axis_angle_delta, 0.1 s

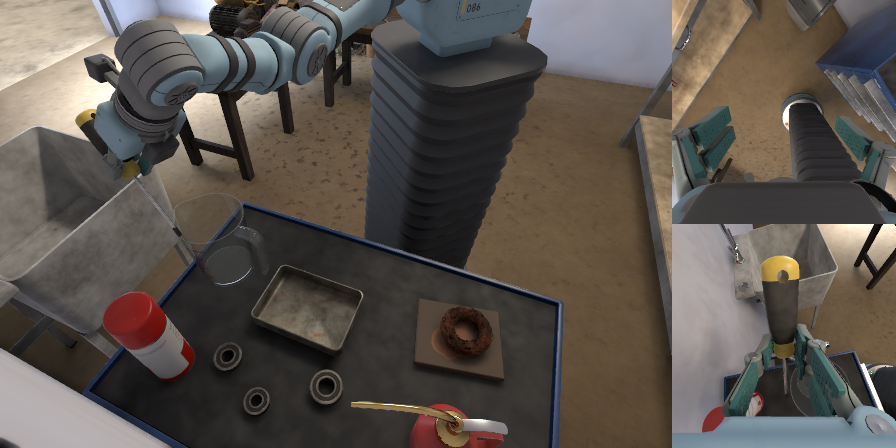R 252 -726 275, -49 -45 -74, -55 82 -14, 26. L 553 211 316, 0 0 -100, 0 -100 0, 120. Camera 753 -587 603, -63 22 -75, 36 93 -3

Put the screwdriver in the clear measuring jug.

right position: -0.7 0.8 0.1; rotation: 0.35 0.86 0.37 12.3; gripper: 0.0
left position: 0.0 0.0 0.0; rotation: -0.52 0.85 -0.10 0.1
